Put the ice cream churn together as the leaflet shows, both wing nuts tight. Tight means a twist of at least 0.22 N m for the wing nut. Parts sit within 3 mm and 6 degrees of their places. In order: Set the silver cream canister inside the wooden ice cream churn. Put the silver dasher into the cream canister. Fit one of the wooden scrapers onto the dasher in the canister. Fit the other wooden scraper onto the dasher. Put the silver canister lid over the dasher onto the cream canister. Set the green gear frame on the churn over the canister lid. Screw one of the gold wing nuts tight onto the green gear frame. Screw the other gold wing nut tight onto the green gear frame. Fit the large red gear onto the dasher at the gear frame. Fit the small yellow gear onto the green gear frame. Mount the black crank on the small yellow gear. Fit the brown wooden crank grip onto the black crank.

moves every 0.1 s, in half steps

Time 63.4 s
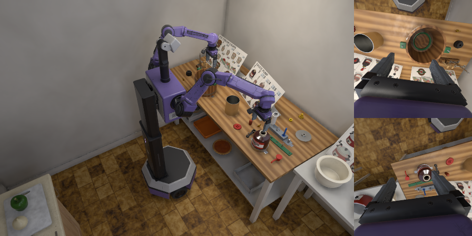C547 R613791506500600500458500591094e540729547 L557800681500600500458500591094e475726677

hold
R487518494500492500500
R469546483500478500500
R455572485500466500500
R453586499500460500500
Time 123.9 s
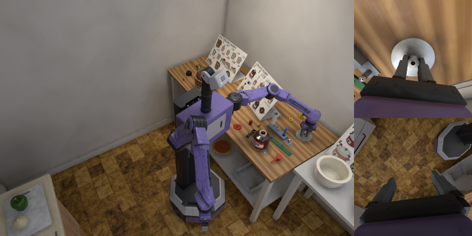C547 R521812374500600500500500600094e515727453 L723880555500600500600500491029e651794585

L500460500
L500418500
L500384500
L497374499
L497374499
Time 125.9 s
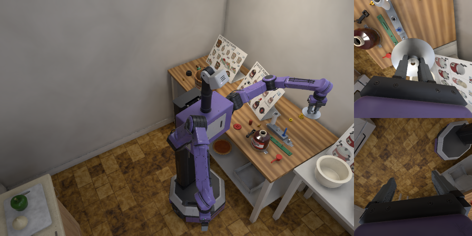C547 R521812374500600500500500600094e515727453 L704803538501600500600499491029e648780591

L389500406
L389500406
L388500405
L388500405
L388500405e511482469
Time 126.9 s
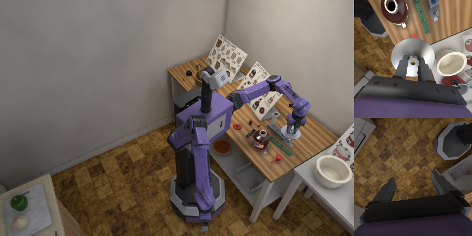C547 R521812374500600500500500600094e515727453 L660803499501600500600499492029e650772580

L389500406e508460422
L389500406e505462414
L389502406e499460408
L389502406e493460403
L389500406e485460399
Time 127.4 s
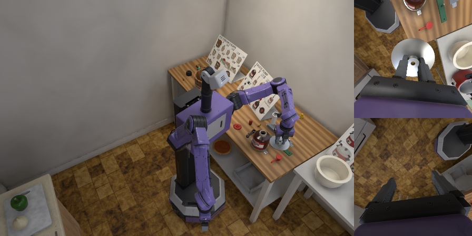C547 R521813374500600500500500600094e515727453 L637804479501600501600499491029e651763563

L392500411e481466399
L422500436
hold
L485500488
hold
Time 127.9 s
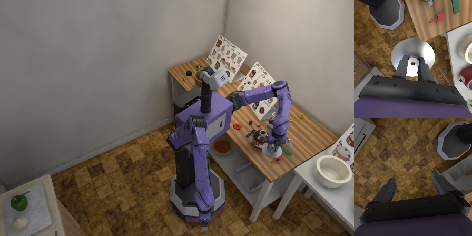C547 R520813374500600500500500600094e515727453 L625804469500600500600500491029e649759549

hold
hold
B500500495
B500500481
R498500501 B500500462
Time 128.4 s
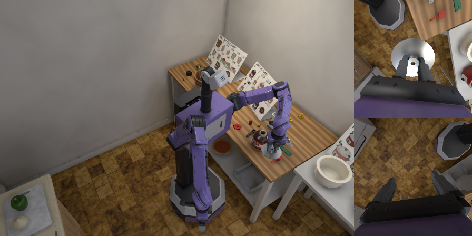C547 R516812375500600500503500600094e514727453 L623804466500600500599500488029e649759547

R496500499 L497500499 B500500447
B500500444
L495498497 B500500452
B500500469
B498500488
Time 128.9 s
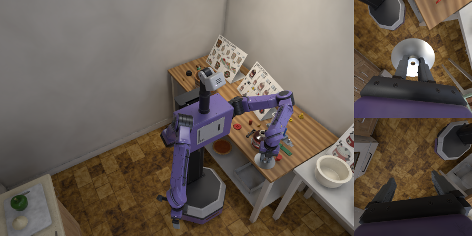C547 R490813378501600500519500598094e500727456 L611803451501600500596500472029e649759526

R508496504 L506500504 B491500499
L506500504 B480500502
B468500501
B457500500
B448500500
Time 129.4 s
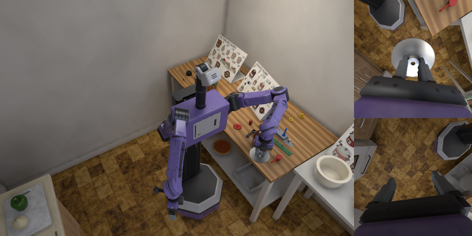C547 R484813391500600500519500598094e494727467 L605804464500600500596500473029e644759536

B440500500
B435500500
B432500500
B432500500
R498500501 B434500500
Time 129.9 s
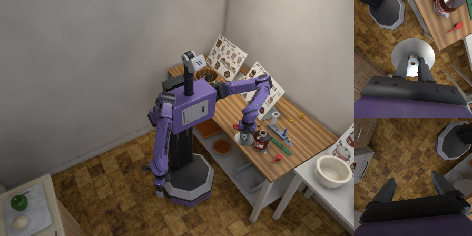C547 R467812421500600500519500598094e478727496 L588804494500600500596500473029e627759565

B438500499
B444500499
B452500500
B463500500
B474500500
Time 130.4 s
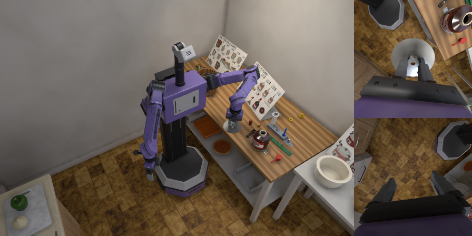C547 R454812443500600499519501598094e465727519 L575803517500600500596500473029e614759589

B486500500
B496500502
B501500506
B501500513
B500500520
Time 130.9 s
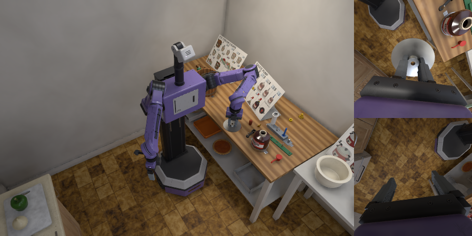C547 R457813443500600500517500599094e464727522 L576804519500600500597500475029e612759594

B500500527
R501498504 L500498506 B500500533
B500500539
B500500544
B500500549
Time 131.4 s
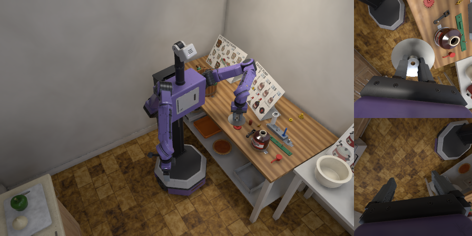C547 R478813441500600500503500600094e474727520 L586804532500600500599500488029e612759609

R501498502 B500500555
B500500560
R503498501 B500500565
L501498502 B500500569
B500500574
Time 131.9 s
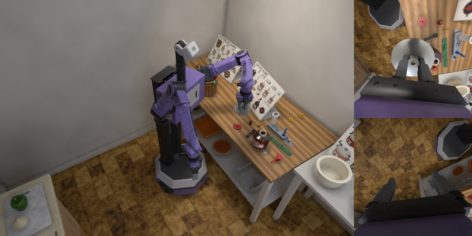C547 R515813443500600500480500598094e492727518 L598804556500600500599500511029e607759637

L501498502500498500500 B500500577
B500500580
L499500503 B500500583
B500500585
B500500587
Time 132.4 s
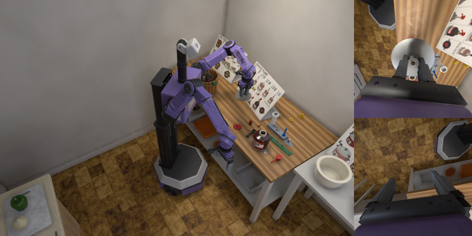C547 R559813458500600500453500588094e515727523 L606804591500600500591500540029e590759669

B500500588
B500500590
B500500590
B500500590
B500500589
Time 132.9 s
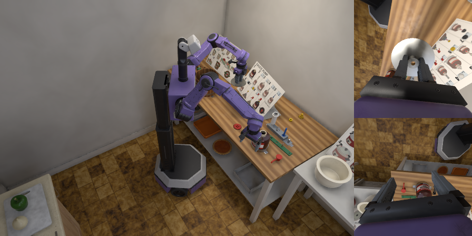C547 R600813488500600500427500568094e537727535 L602804629500600500574500567029e562759698

B500500588
B500500586
B500500584
B500500582
B500500579
